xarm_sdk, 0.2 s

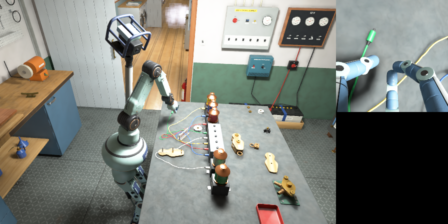R 285 439 88, 25 52 -82, 94 -35 6, 18, tips 0 -32 147, 8 5 147, -8 5 147. Base. Camera 352 -1206 1196, -7 82 -57, 100 9 1
arm.set_servo_cartesian([284.6, 438.9, 87.7, 175.9, -35.1, 72.0])
arm.set_gripper_position(110)
arm.move_thumb(0.0, -32.0, 146.7)
arm.move_index(8.4, 5.1, 146.9)
arm.move_middle(-8.4, 5.0, 146.7)
base.move(0.0, 0.0, 0.0)

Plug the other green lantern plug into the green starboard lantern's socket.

arm.set_servo_cartesian([258.3, 470.3, 74.0, 176.4, -35.3, 78.1])
arm.move_thumb(0.0, -32.2, 146.7)
arm.move_index(8.6, 5.2, 146.9)
arm.move_middle(-8.5, 5.2, 146.7)
base.move(0.3, 0.0, 0.0)
